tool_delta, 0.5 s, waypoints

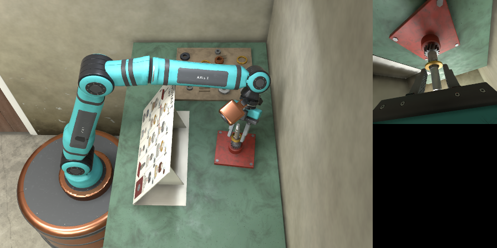R 138 1290 808, -30 78 -55, 88 0 -48, 40. Base. Camera 1399, -3 83 56, 100 4 0

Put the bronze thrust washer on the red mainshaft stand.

R508500511500500500490 B500500500
